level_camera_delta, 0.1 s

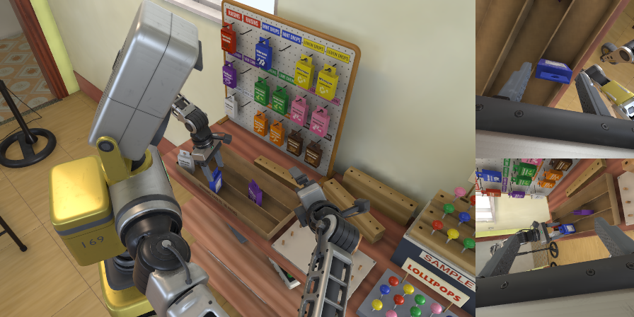R 148 647 540, -11 47 88, 44 81 -38, 110. L -91 896 850, 23 97 -10, -42 0 -91, 66. Base. Camera 1002, -1 70 71, 100 1 0

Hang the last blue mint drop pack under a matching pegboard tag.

L500529500 B500500500
